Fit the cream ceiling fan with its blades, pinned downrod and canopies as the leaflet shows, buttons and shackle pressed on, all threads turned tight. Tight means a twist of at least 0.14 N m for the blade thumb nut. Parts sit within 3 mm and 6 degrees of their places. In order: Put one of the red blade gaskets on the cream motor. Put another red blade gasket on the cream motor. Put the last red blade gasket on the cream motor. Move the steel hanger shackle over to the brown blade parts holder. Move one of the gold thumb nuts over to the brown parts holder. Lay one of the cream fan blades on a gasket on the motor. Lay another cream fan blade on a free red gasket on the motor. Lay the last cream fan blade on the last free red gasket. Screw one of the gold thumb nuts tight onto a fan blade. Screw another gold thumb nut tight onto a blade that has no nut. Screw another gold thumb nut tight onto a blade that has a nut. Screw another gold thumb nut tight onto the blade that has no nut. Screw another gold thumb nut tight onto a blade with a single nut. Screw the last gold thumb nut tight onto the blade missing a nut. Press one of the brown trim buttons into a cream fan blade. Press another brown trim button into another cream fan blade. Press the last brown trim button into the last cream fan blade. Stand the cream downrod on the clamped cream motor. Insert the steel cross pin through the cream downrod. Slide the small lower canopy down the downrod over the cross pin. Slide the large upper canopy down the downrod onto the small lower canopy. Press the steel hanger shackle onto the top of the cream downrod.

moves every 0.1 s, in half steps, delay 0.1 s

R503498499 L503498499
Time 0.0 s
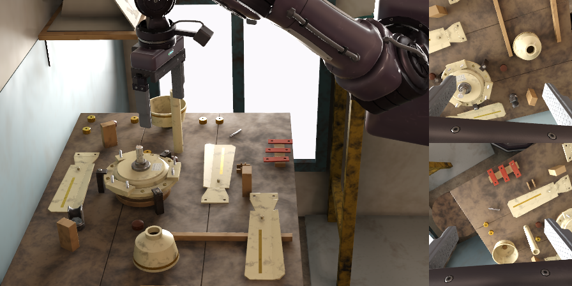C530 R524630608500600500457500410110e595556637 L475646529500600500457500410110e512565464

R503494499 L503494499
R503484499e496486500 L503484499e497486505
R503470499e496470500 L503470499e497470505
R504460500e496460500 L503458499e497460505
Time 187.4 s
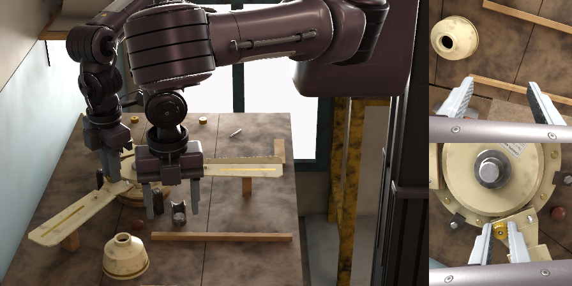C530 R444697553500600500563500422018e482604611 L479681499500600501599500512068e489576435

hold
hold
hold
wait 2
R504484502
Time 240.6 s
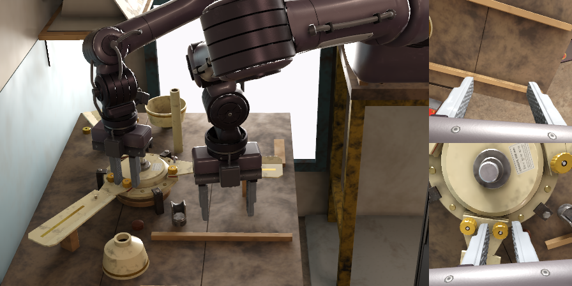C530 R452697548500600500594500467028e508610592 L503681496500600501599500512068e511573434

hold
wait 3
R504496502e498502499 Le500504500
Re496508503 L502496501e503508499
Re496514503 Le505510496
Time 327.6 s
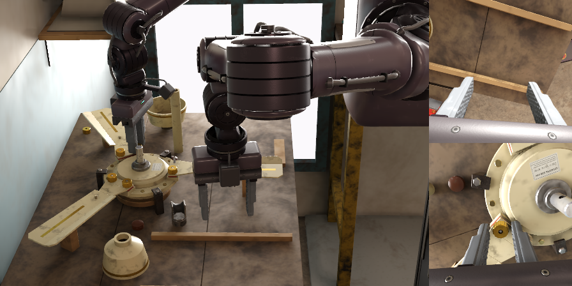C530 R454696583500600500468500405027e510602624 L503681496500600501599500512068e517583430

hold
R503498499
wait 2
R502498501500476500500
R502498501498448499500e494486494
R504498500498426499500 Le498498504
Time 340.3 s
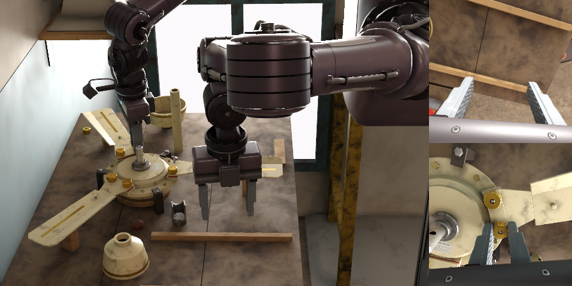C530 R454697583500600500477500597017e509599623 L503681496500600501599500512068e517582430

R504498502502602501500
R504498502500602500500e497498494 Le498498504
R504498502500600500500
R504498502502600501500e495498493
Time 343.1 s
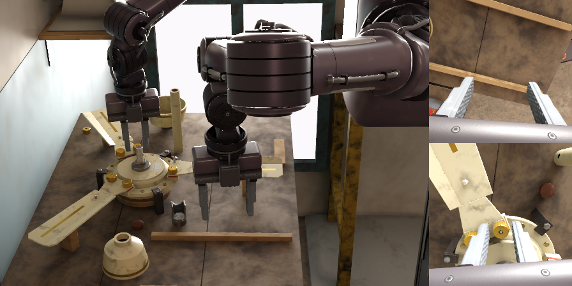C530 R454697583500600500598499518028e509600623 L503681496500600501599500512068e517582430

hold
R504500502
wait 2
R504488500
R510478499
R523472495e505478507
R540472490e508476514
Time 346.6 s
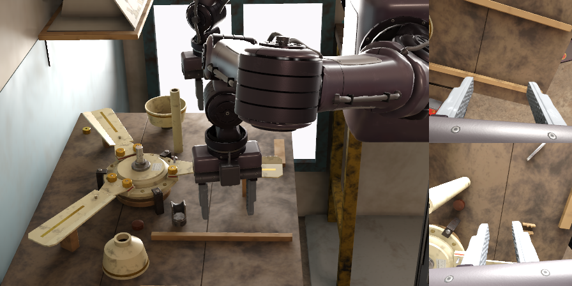C530 R494680598500600500598500518028e539592653 L503680497500600501599500512068e519587429

Re504526497 L501498498e511524497
Re504526497 Le510524499
Re504524497 Le510524499
R502500501e502522496 Le509522500
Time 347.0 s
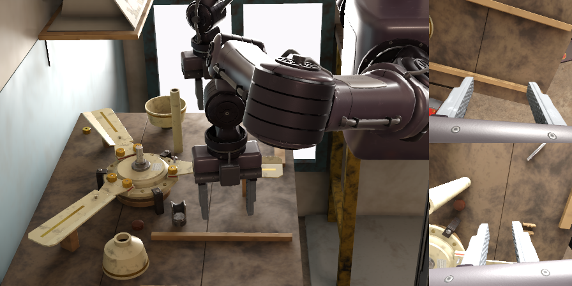C530 R494680598500600500598500518028e541598653 L503680496500600500599500512068e522592428

Re502516496 L503500499e506520501
Re501510494 Le504518500
R503500499e501506494 Le504514502
Re501500494
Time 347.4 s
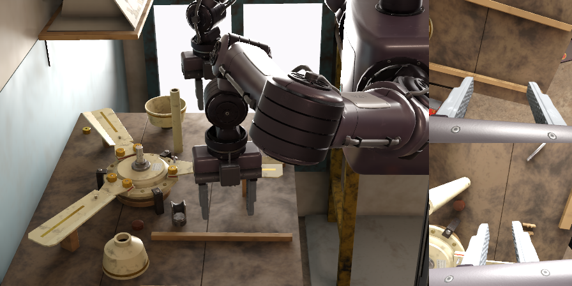C530 R494680598500600500598500518028e542602653 L503680497500600500599500512068e524597427

hold
hold
hold
hold
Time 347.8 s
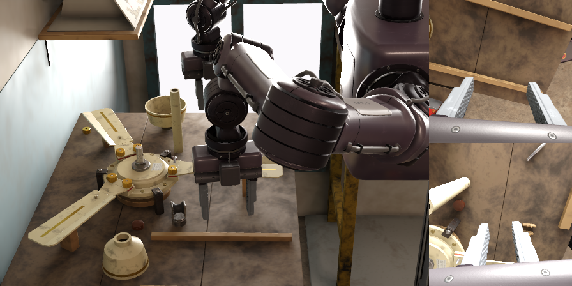C530 R494680598500600500598500518028e543602652 L503680496500600500599500512068e525598427

R496500512495500504505
R490498527488500509500e543512526
R480494549478500520500e578536545 L502500501
R472490569470500527500
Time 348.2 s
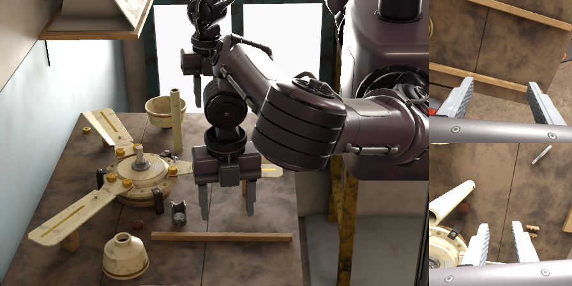C530 R492680602495600493598507518031e548603655 L502681496500600501599500512068e525598427

R465490586462500532500
R457490595458498539500
R451492599460494540500
R448496597464490542500
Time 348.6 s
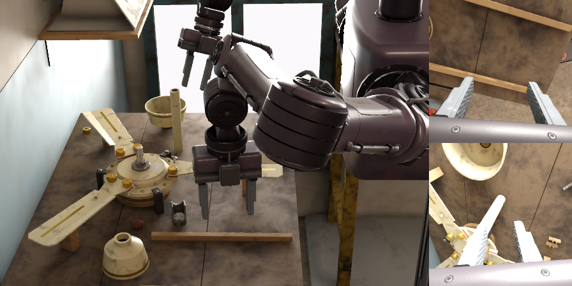C530 R485678619473591468594533514033e573623666 L503680497500600500599500512068e525598427

R440504590472482544500
R432516584483474548500
R424530573499468552500
R419542561513462552500
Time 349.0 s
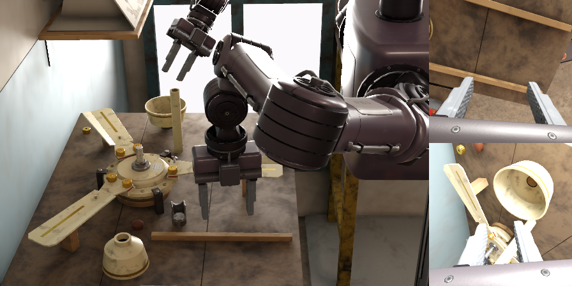C530 R469681642451566443572568517033e579630666 L503681497500600500599500512068e525598427

R416552546526456553500e405478494
R416558529537452554500e395494484
R415564513543450555500e391504475
R418556504545452556500
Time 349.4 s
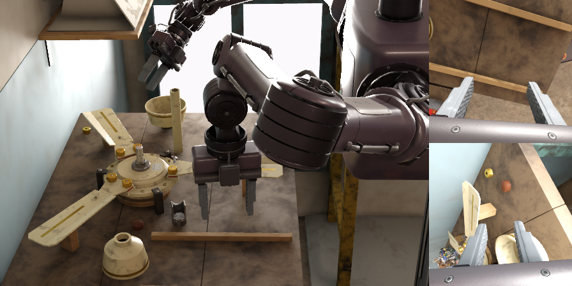C530 R450693653447558438529581551033e561625664 L502681497500600500599500512068e525598427

R428546495546452554500
R436536484547452553500
R443522471545452552500
R448512461545452552500
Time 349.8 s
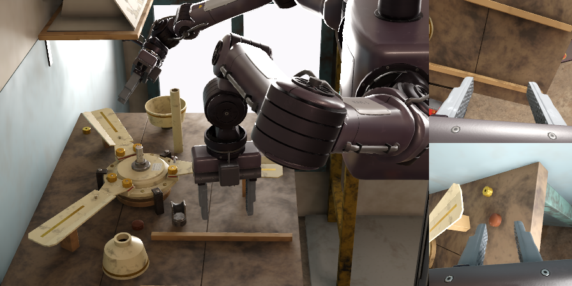C530 R436702653446558438481563575033e542630657 L502681497500600500599500512068e525598427

R457502454543452551500
R465496451540456549500
R470498454533464540500
R475500459527474530500
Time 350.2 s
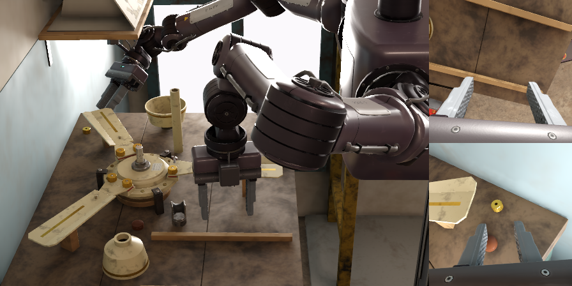C530 R426704645447557438436521574033e532633651 L502681497500600500599500512068e525598427

R482504470517484518500
R488504480507492508500
R497502489
hold
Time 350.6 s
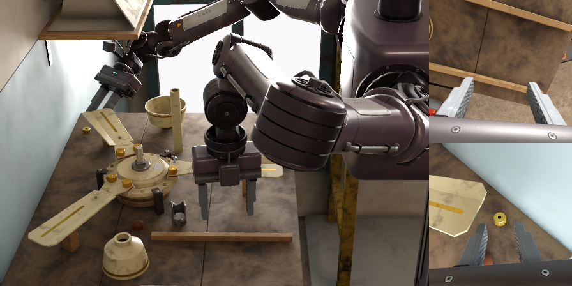C530 R421705638447557438424500565033e528634647 L502681497500600500599500512068e525598427

hold
hold
R502496496502500501500
R498500492
R491508484
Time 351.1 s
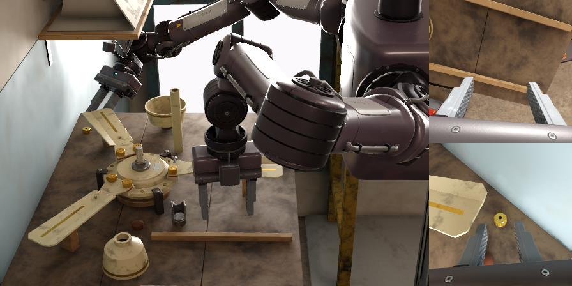C530 R421705638447557438424500565033e528633647 L503681497500600500599500512068e525598427

R487514477
R486514476
R486514479
R488514480
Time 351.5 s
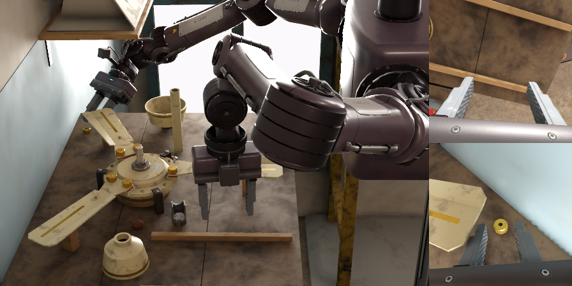C530 R418708634447558438424500565033e525636644 L502681497500600500599500512068e525598427

R491510484
hold
hold
R504496500500500500477
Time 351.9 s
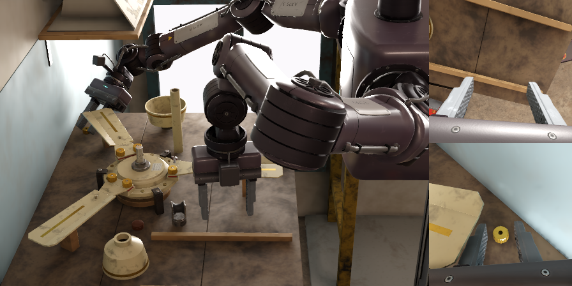C530 R415711631447558438424500565033e523640641 L502681497500600500599500512068e525598427

hold
hold
hold
hold
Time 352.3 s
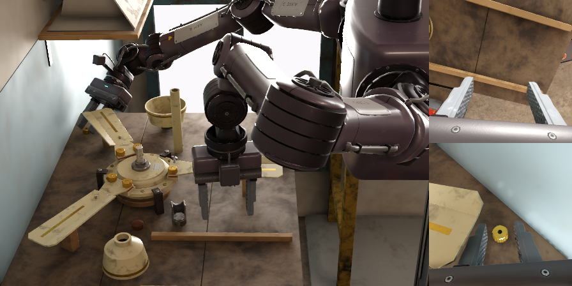C530 R415710631447557438424500565033e523640641 L503681497500600500599500512068e525598427

hold
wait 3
R504496497
R503496495
R503494495
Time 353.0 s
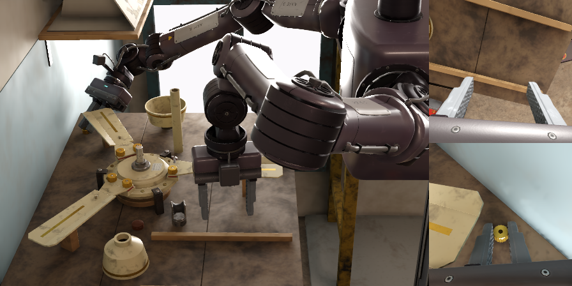C530 R415710631447558438424500565017e523640641 L502681497500600500599500512068e525598427

hold
R504496497
hold
R503494499
R502488508
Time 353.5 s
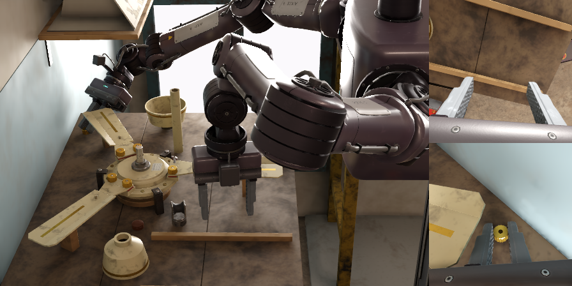C530 R415710631447558438424500565017e523639642 L502681497500600500599500512068e525598427

R503482520
R511474533
R525468543
R548466549
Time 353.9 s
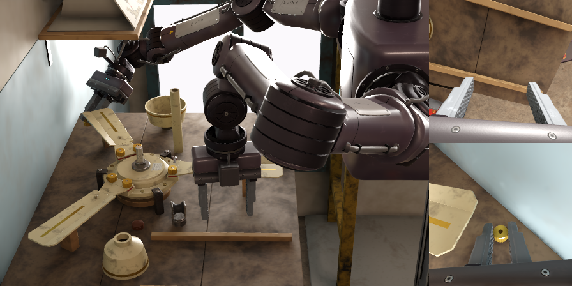C530 R416706637447558438424500565017e524638642 L502681497500600500599500512068e525598427

R573470551
R592476552e579460561
R603480549500500500500e594468562
R608482545e595480551
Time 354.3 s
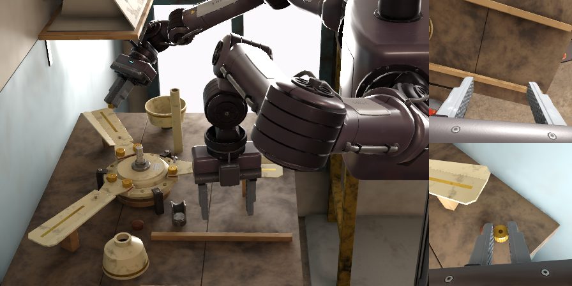C530 R433701649446557438425500566017e537629654 L503681497500600500599500512068e525598427

R611484539e595492538
R613484531e598502533
R615484519e601512523
R613482497
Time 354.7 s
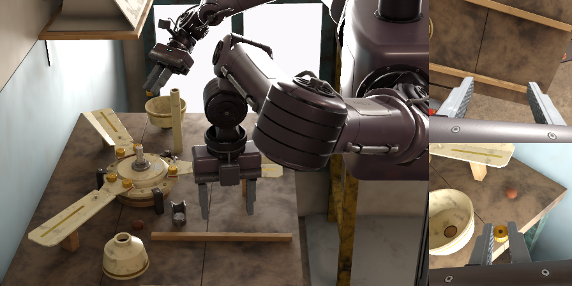C530 R457698657446557438425499566017e561627664 L503681497500600500599500512068e525598427

R607478474
R593478446
R577478421
R557478403
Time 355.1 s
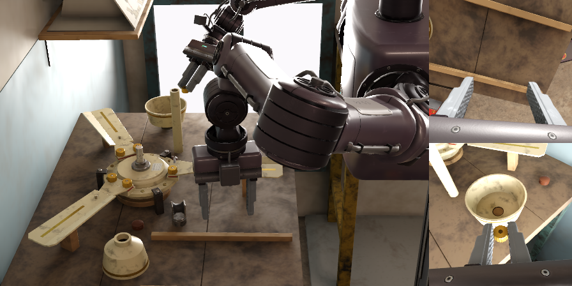C530 R477694652446557438425499566017e586633665 L503680497500600500599500512068e525598427

R540480392
R527482387
R520482383e523514492
R512482381e510516494
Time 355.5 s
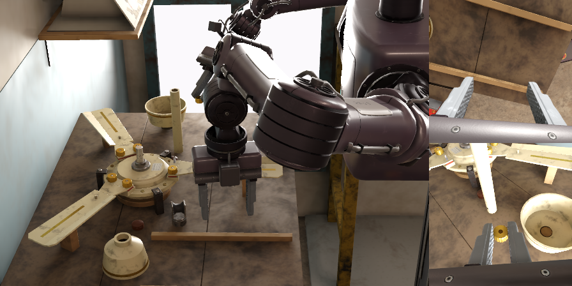C530 R487690629446558438424499565017e600637662 L503681497500600500599500512068e525598427

R507482383e493508501
R499484384e475494509
R490484383e452482517
R480486387e424468523
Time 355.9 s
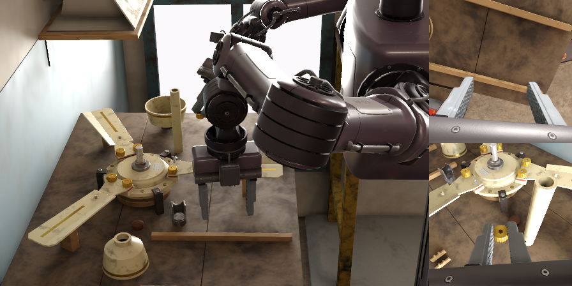C530 R488686599446558438424500565017e599638662 L503681497500600500599500512068e525598427

R466488391e393454522
R459496400
R455502414
R464510437
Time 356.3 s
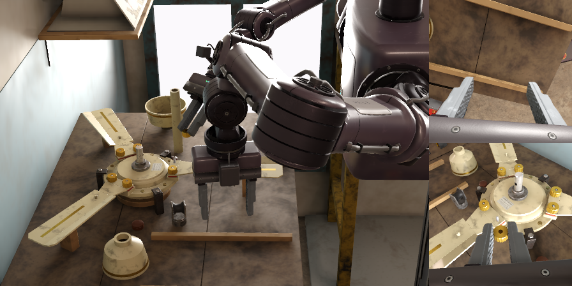C530 R480685576447558438424500565017e577629666 L502681497500600500599500512068e525598427

R475518459
R486520479
R497518494
hold
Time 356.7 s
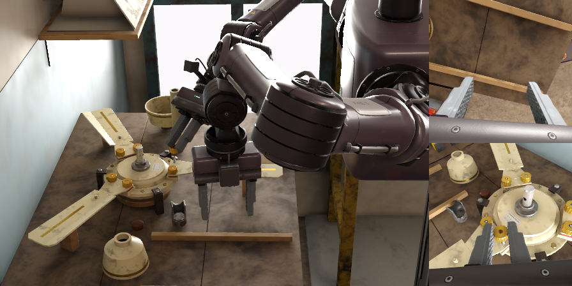C530 R475688568447558438424500565017e561625664 L502681496500600500599500512068e525598427

hold
hold
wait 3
R500500500
hold
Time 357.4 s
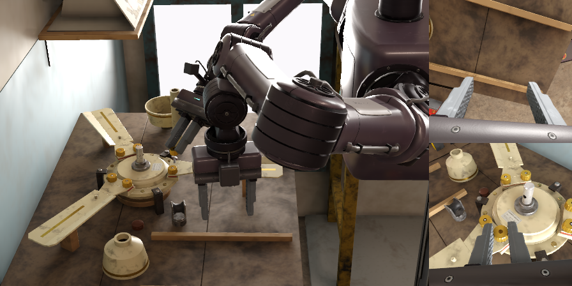C530 R474690568446558438424500565017e561625664 L502681497500600500599500512068e525598427

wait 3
R503500499
R503502499
R502504501
R502506501
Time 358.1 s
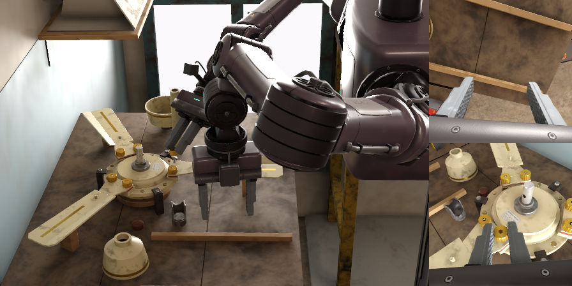C530 R474690568446558438424500565017e560625664 L503681497500600500599500512068e525598427

R503508499
R503508499
R501508498
R501508498
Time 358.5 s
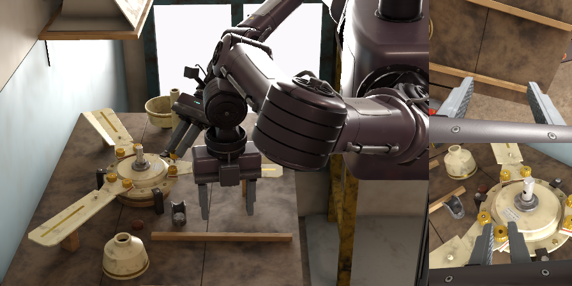C530 R474692569447558438424500565017e560626664 L502681497500600500599500512068e525598427

R503510499
R503506499
hold
hold
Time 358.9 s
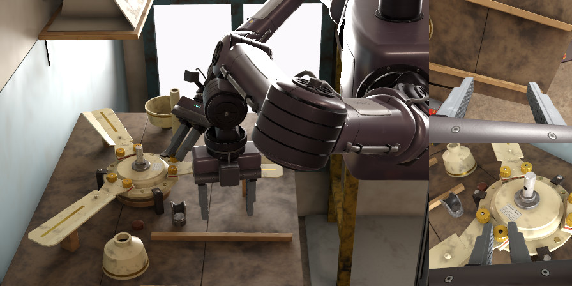C530 R474694568446558438424500565018e559626664 L502681497500600500599500512068e525598427

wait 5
R502498501500500500511
hold
hold
hold
hold
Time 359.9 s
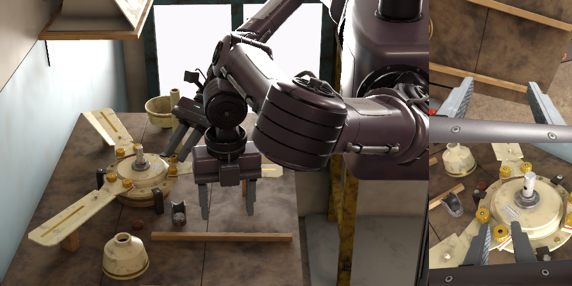C530 R474694568446558438424500565028e559626664 L503681497500600500599500512068e525598427

hold
R505488503
R510478507504498502500
R511472508512494502500e511500501
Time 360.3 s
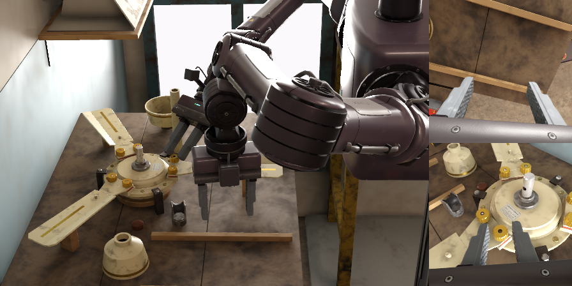C530 R475693569446558438424500565028e560626664 L502681497500600500599500512068e525598427

R511472506524486502500e496494500
R505482503540476501500e462474491
R501492498553466499500e423454474
R497498496561456497500e400438457
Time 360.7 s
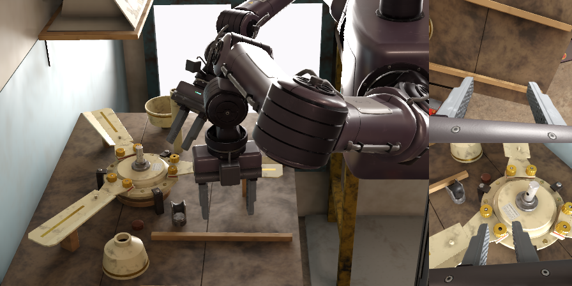C530 R476688571454571446416484552028e559624664 L503680497500600500599500512068e525598427

R498500495565446494500
R498500495562442490500
R500500496560440487500
R500498496553440481500
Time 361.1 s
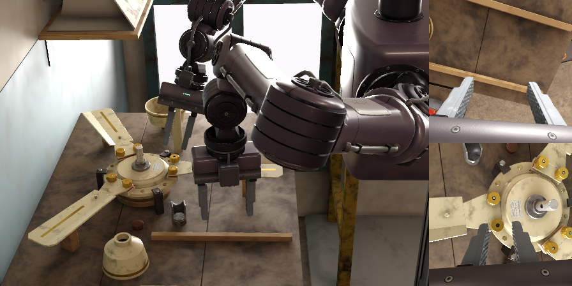C530 R475688570476593471403476503028e537609651 L502681496500600500599500512068e525598427

R500500496544446478500e427444395
R501504498533456481500
R503508499521468486500
R502510501512482491500
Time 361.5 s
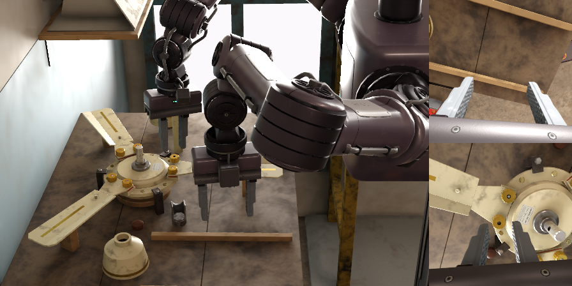C530 R475689569495600494407493464028e521597630 L502681496500600500599500512068e525598427

R502512501506492497500
R504508502503496499500
hold
R502498501
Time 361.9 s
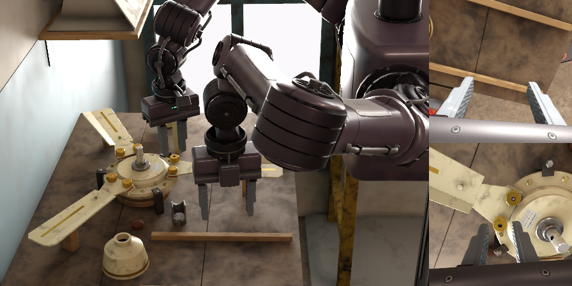C530 R475691569500600500411500455028e518597625 L502681496500600500599500512068e525598427

hold
R502500501
R502510501
R502520501
R502524501
R502520501
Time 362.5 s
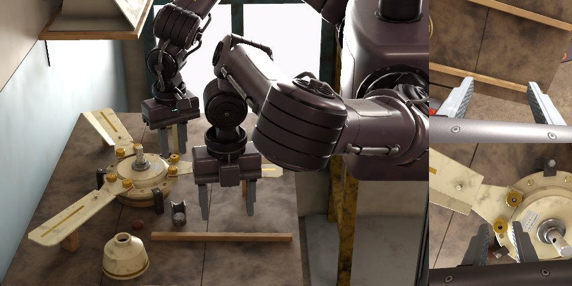C530 R475693569500600500411500455028e517598625 L503681496500600501599500512068e525598427

R503510499
R504504500
R504500502
R502498501500500500484
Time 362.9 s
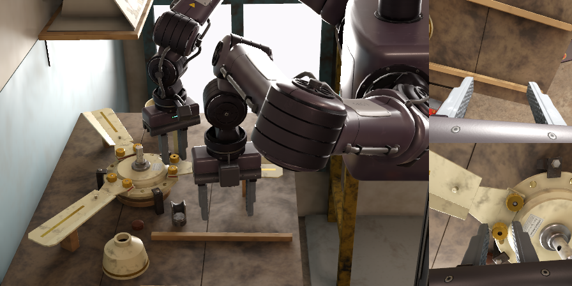C530 R475697569500600500411500455028e517599625 L502681496500600501599500512068e525598427

hold
hold
hold
hold
hold
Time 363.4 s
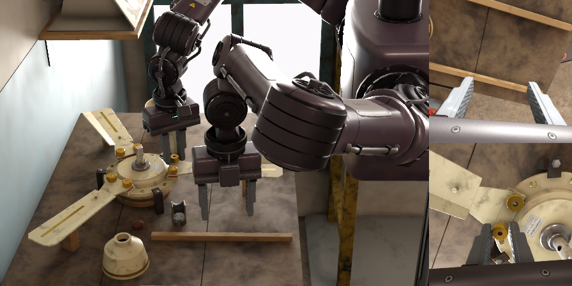C530 R475696569500600500411500455019e517599624 L502681496500600501599500512068e525598427

hold
R502498501499500502491
hold
hold
R502498501500526500500
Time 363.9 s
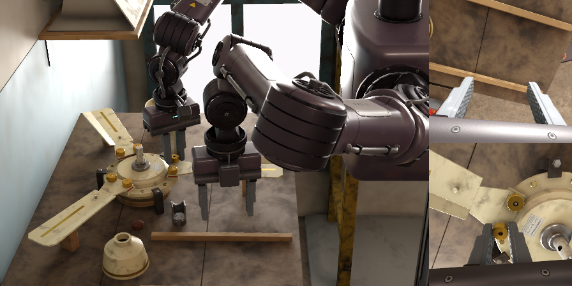C530 R475696569500600500411500455018e517599625 L502681496500600501599500512068e525598427

R502498501500554500500
R502498501500580500500
R502498501500598500500
R502498501499604502500e495516504
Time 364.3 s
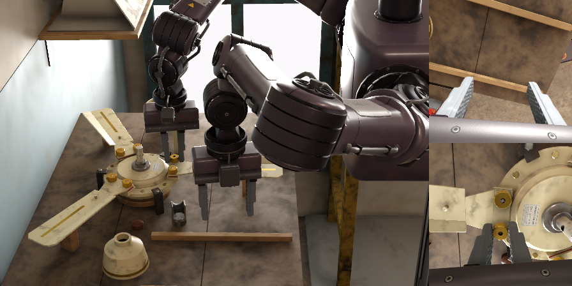C530 R475696569500600500400500501018e516602626 L502681496500600501599500512068e525598427

R502498501500606500500e497500496
R502498501500608500500e497500496
R502498501500608500500e499498497
R502498501500608500500e498498495
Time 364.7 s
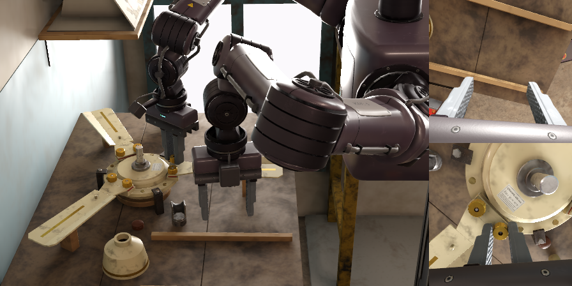C530 R475697569500600500432500574018e516603626 L502681496500600501599500512068e525598427

R502498501502608501500e497502496
R502498501500608500500e498496495
R502498501500606500500
R502498501502606501500e496502495
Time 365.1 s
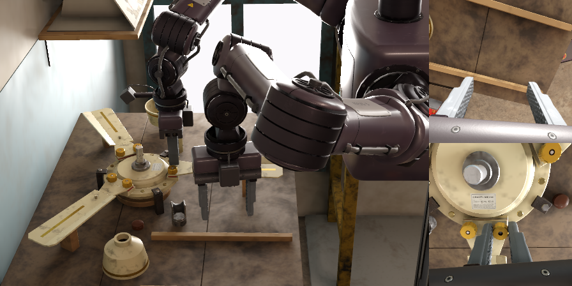C530 R475697569500600500508500600018e516603626 L502681496500600501599500512068e525598427

R502498501500608500500e497498494
R502498501500608500500e497502496
R502498501500608500500e498498492
R502498501500606500500
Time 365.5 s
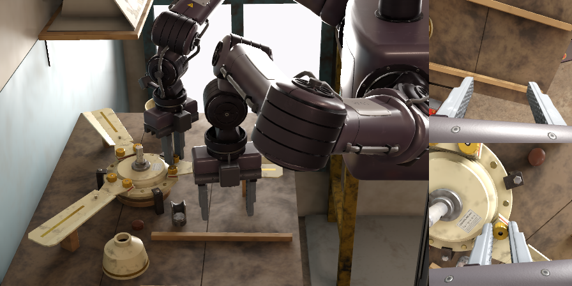C530 R475697569500600500579500561018e516603626 L503681496500600500599500512068e525598427

R502498501500606500500e496504495
R502498501500608500500e497498494
R502498501500608500500e497502496
R502498501500608500500e498498495
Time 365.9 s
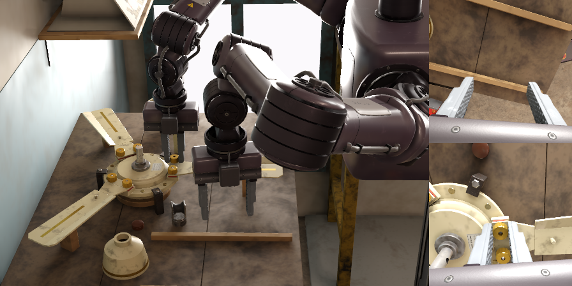C530 R475697569500600500599500484018e516603626 L502681496500600501599500512068e525598427

R502498501500608500500
R502498501500606500500e497502496
R502498501500606500500e498496495
R502498501500606500500
